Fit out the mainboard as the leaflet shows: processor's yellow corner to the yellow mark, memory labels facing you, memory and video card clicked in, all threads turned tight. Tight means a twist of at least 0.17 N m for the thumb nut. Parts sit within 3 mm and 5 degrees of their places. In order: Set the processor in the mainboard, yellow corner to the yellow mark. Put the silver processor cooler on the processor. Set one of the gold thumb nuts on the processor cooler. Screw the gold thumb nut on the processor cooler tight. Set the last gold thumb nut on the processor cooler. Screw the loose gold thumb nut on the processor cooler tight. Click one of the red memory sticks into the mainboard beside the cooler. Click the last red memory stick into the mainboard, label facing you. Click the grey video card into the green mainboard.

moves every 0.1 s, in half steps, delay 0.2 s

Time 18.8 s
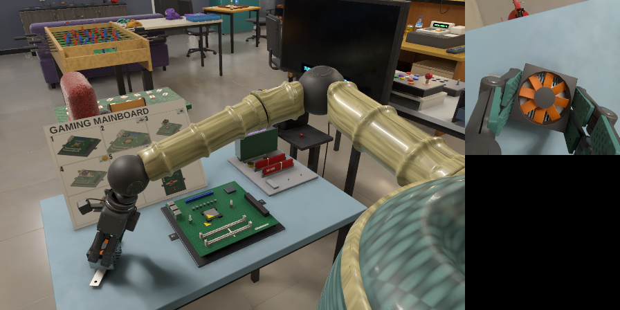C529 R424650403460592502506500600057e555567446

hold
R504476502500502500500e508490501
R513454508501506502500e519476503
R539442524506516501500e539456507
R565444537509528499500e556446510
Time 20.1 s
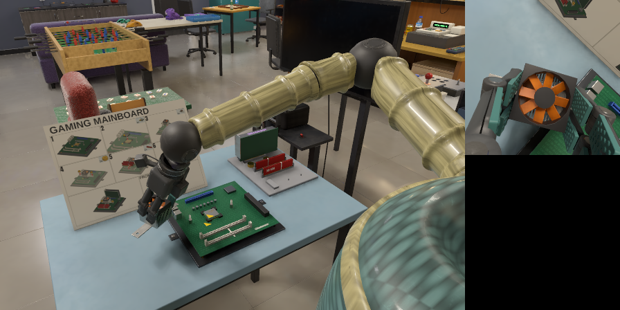C529 R459631424464590524559502581057e592552453

R592498555498540494500e570490500
R587506551503536493500e560494499
R566516539504526495500
R543526523503516498500
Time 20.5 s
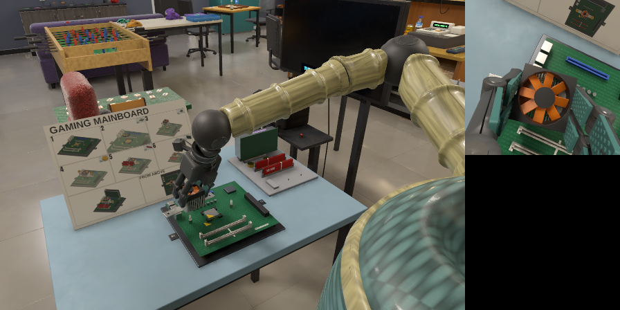C529 R477630434472591530578504562057e604551453

R521522512
R505514504
R500508500
R499504498
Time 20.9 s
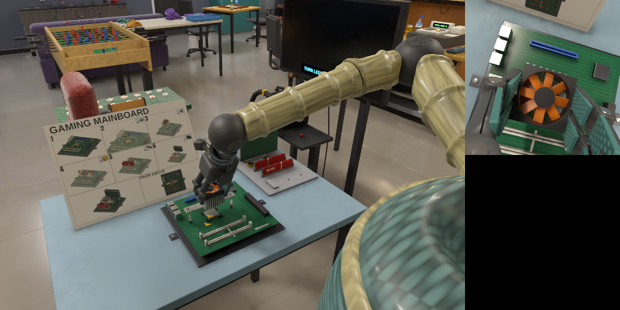C529 R487635440478591535586501551057e611552453

hold
hold
hold
hold
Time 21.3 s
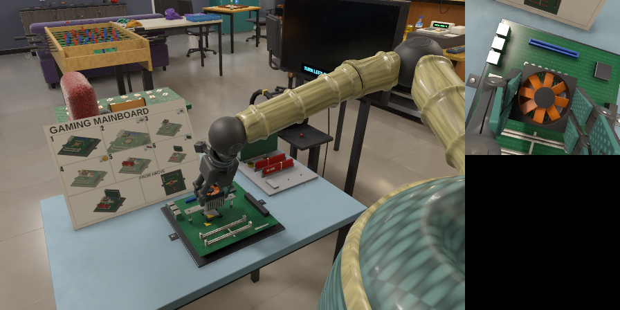C529 R487636440478591535586501551057e611552453

hold
R499498498
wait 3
R499500498
R500504497499500498500
R502508499
R500510500
R500510500e500512503
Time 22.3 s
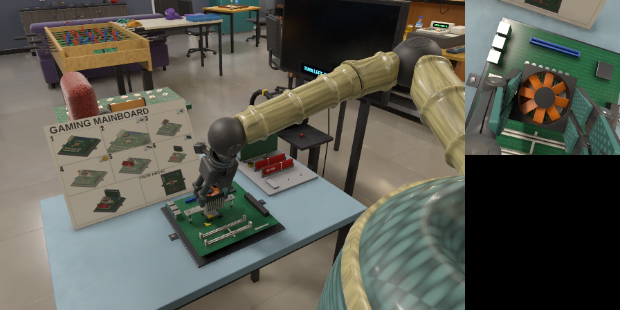C529 R487637440479592534586500551057e610553453

R500508500
R500508500
R499508498
R499510498
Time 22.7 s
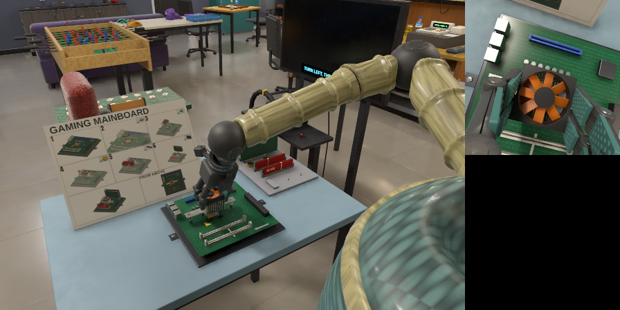C529 R487639440479592534586501551057e610554454

R499510498
R502508499
R502506499
R499506498
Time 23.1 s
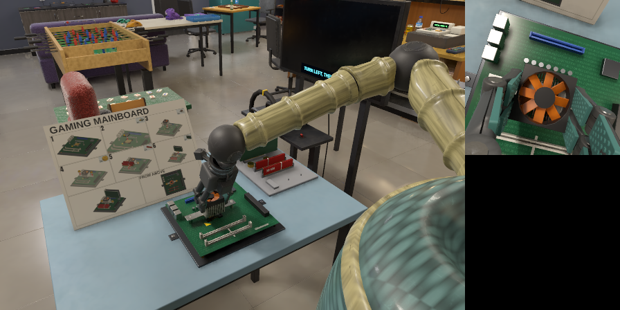C529 R487641440479592534586500551057e609555454

R499506498
R500498500
R500498500
hold
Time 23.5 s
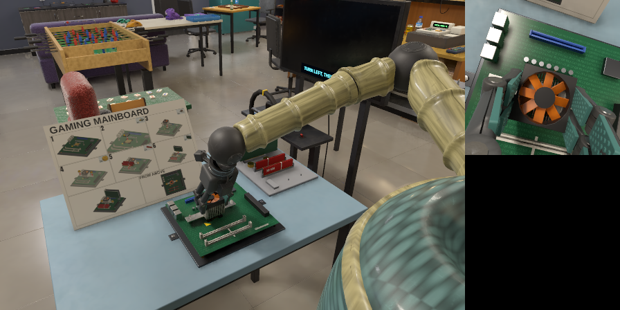C529 R487642440479592534586500551057e609555454

hold
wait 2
R500500500500500500512
hold
R499500498
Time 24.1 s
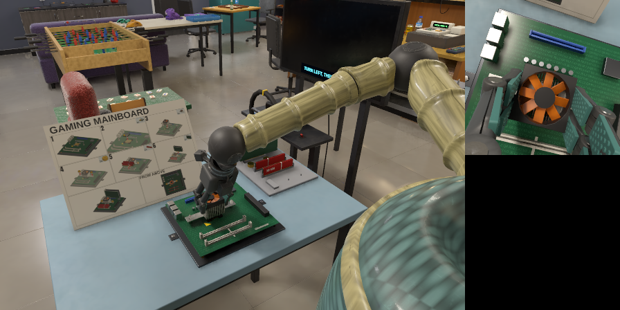C529 R487642440479592534586501551057e609555454

hold
R499496498
R500480500
R501460502
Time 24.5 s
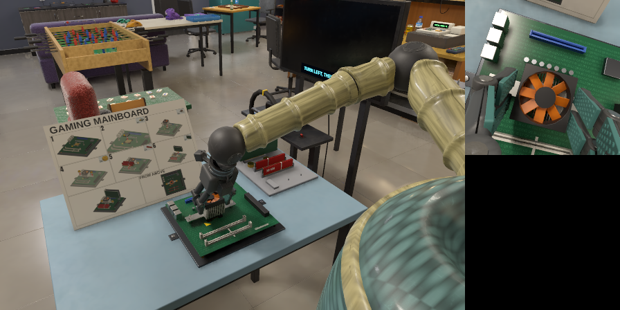C529 R487642440479592534586501551070e609555454

R506448508498502501500e520480493
R512446521495510503500e533486494
R526458548489534512500e551502496
R538474571480558521500e567516497
